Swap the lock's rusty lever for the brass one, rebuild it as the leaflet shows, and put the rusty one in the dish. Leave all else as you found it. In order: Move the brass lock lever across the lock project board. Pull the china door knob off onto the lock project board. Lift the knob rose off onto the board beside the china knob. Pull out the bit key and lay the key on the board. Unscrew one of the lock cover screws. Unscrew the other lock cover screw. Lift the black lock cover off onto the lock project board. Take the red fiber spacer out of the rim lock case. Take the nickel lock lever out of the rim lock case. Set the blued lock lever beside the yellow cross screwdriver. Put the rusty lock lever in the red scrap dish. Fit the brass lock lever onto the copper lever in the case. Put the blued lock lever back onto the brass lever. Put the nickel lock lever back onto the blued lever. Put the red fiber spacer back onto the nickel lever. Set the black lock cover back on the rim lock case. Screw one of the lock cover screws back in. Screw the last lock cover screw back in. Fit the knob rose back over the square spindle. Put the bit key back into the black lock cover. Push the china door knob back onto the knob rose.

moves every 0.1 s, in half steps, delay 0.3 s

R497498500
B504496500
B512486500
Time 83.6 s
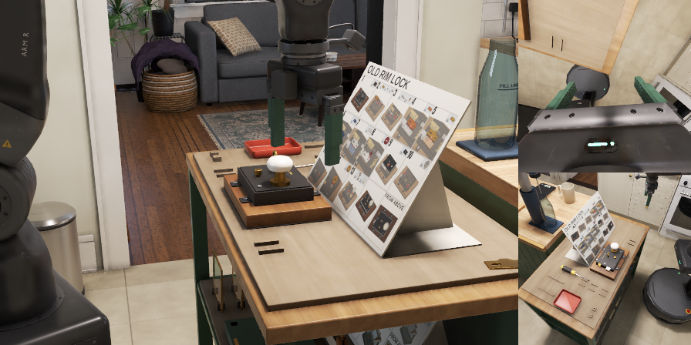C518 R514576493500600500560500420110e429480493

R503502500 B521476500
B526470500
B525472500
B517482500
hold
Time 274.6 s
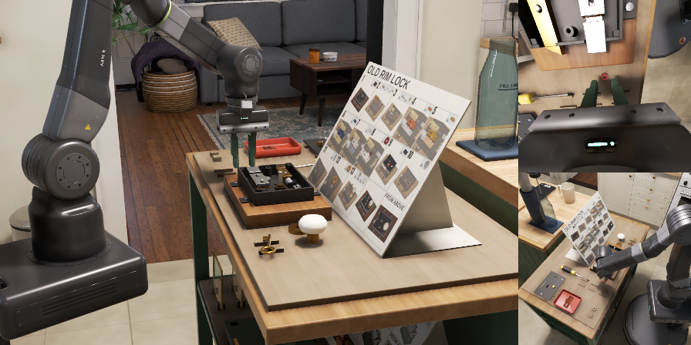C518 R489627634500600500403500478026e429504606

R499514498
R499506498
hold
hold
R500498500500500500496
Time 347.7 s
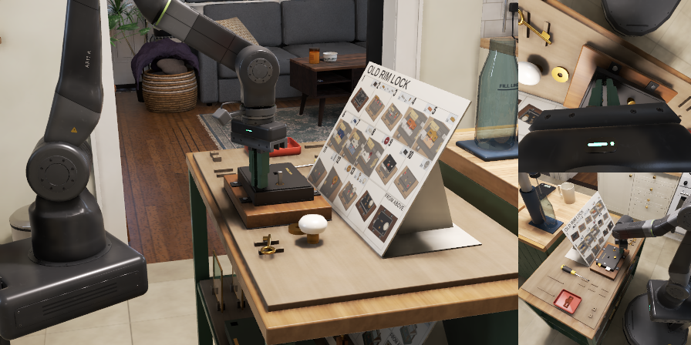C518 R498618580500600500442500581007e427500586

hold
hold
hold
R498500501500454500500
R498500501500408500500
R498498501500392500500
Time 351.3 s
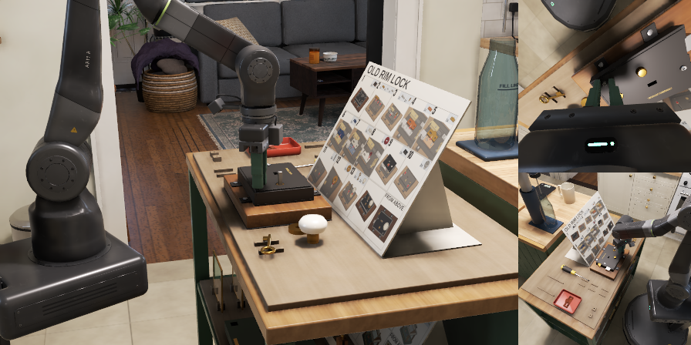C518 R498618580499600500527501596014e427500586

hold
hold
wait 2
R497498500499546498500
R497498500499594498500
R497498500500610500500
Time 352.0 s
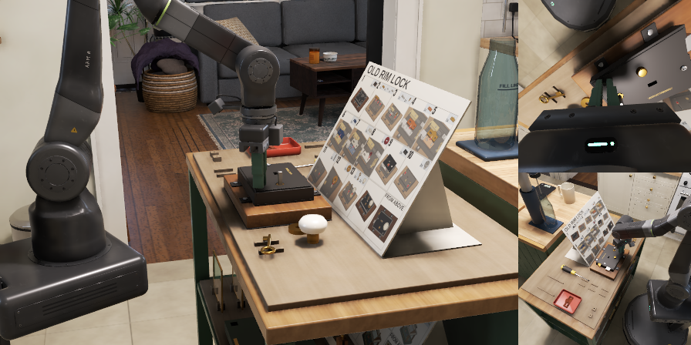C518 R498618580499600500527500596007e427500586

R497498500500610500500
R497498500500610500500
R497498500500610500500
R498498501500610500500
R498498501500610500500
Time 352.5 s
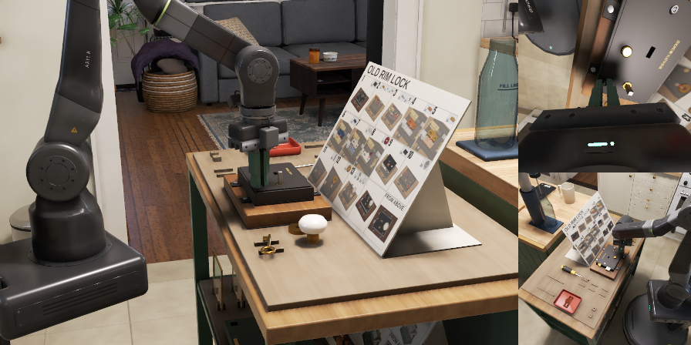C518 R498618580500600500591500542007e426500586

R500498500500610500500
R500498500500610500500
R500498500499610498500
R500498500499610498500
R500498500500610500500
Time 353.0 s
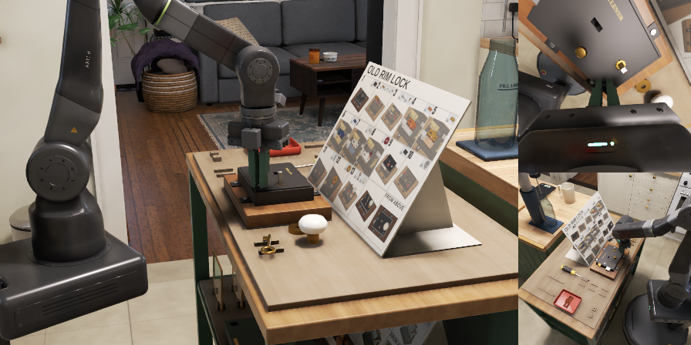C518 R498618580500600500582500443007e427500586

R500498500500610500500
R500498500499610498500
R500498500500610497500
R499498498500610497500
R499498498499610498500
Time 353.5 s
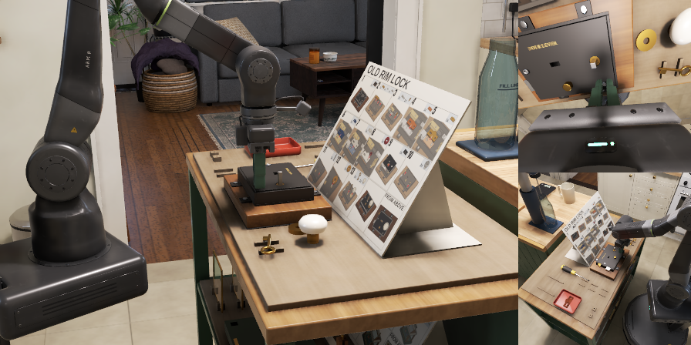C518 R498618580499600500492500400007e427500586

R499498498500610500500
R499498498500610500500
R499498498500612500500
R499498498499612498500
R499498498499610498500
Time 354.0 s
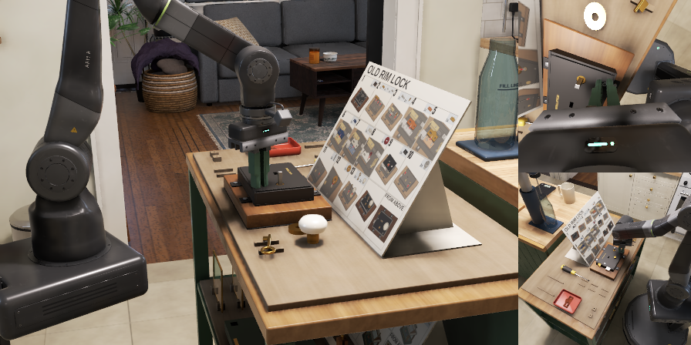C518 R498618580500600500415500448007e427500586

R499498498499610498500
R499498498500610500500
R499498498500602500510
R499496498500564500507
hold
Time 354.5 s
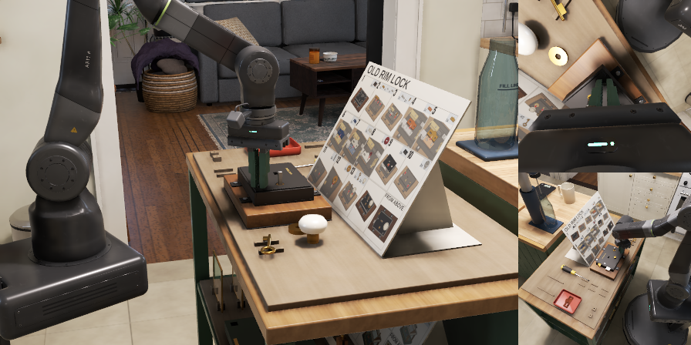C518 R498618580500600500418500557007e427500586

R497498500
hold
R498500501
hold
hold
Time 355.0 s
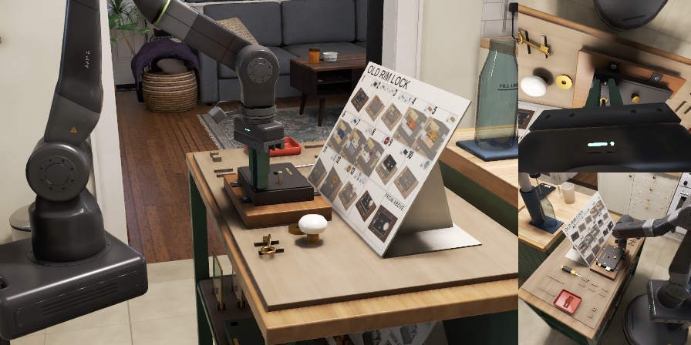C518 R498618580500600500445500584014e426500586

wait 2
R498500501500454500500
R498500501500408500500
R498498501500392500500
R499498498500390500500
R499498498500390500500
R498500501500390500500
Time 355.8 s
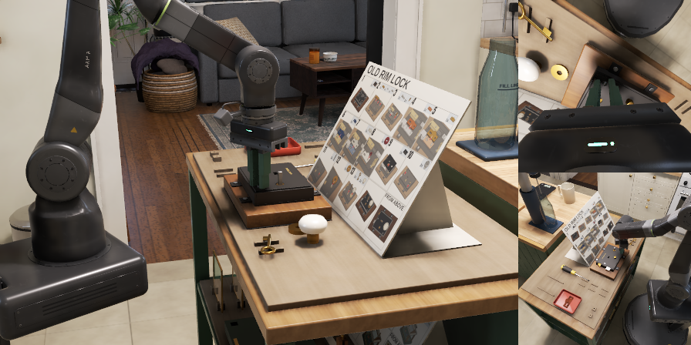C518 R498618580500600500415500552014e426500586

R498500501500390500500
R498500501500390500500
R499498498500390500500
R500498500500390500500
R498500501500390500500
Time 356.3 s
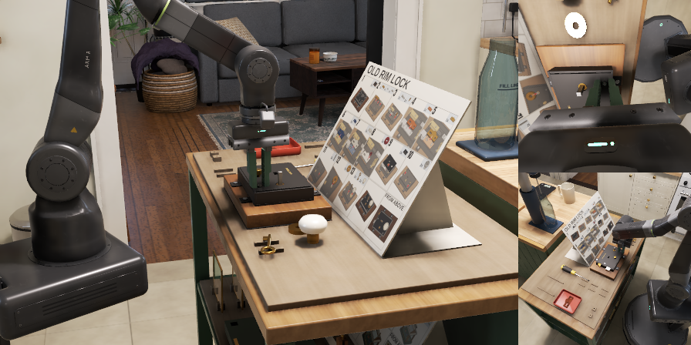C518 R498618580500600500412500452014e426500586

R498500501500390500500
R497498500500390500500
R499498498498390501500
R500500500498390501500
R498500501500390500500
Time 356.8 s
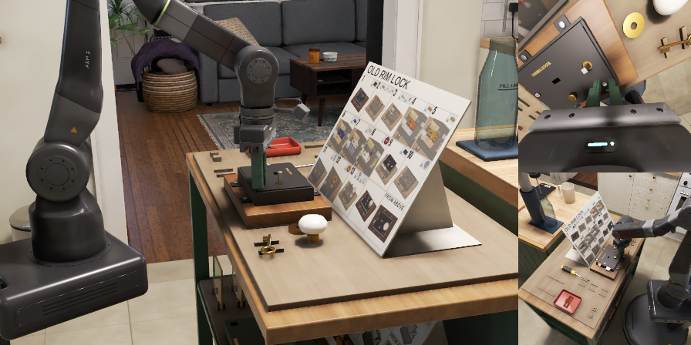C518 R498618580500600500497500400014e426500586

R498498501500390500500
R497498500500390500500
R500500500500390500500
R500500500500392500500
R498500501500390500500
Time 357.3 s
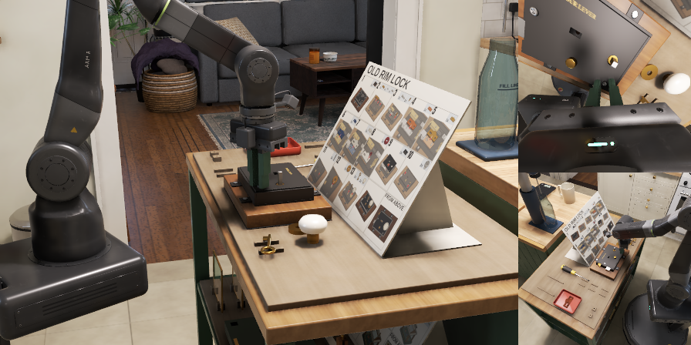C518 R498618580500600500585500448014e426500586

R497498500500390500500
R497498500500390500500
R500500500500398500500
R500500500500436500500
R498498501500478500500
